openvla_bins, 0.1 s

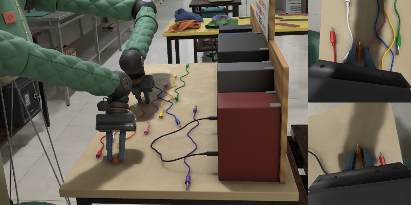R -111 154 1277, -1 98 -19, -99 2 15, 23. L -41 -10 1746, 19 65 73, 96 3 -28, 23. Base. Camera 567, -7 -94 -32

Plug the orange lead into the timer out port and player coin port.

128 128 128 128 128 128 0 128 128 128 128 128 128 0 128 128 128
